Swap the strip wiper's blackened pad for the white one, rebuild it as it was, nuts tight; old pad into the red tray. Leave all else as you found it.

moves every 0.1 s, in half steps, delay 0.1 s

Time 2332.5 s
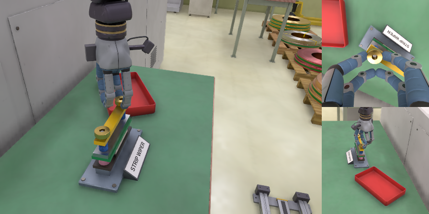C533 R480576374500600500552500415024t519479647i518519646m482508642r482493642e536457323

Ri502488496m500501500
Rt499509497i502489496m500502500r500498500
Ri502490497m500503501r500498501
Rt499506498i501492498m500502501
R500500500500504500500t500502499i501497499m500499500r500501500
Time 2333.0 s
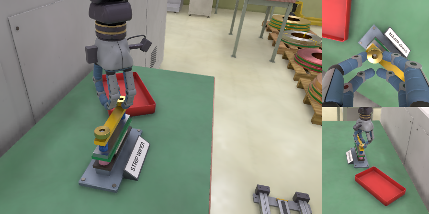C533 R480576373500600500558500418024t519479647i518520646m482510643r482491643e536457322

R498500502500512500500t501500500i500501500
R498500504500528500500t500499500m500499499r500501499
R497500506500546500500i500501500m500501500r500499500
R497500510500574500500t500499500r500498500
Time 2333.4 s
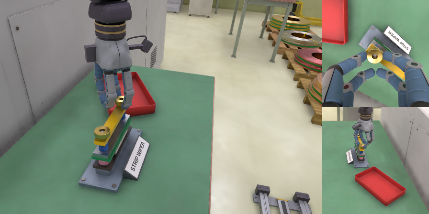C533 R479576374500600500546500411028t519478647i518521647m482509643r482492643e536457323

R498500514500600500500t500497499i500503499m500504500r500496500
R500500518498614500500t500493500i500506500m500511502r500489502
R502500518498618500500i500506500m500515503r500485503
R506502517500618500500t500497500m500514503r500486503
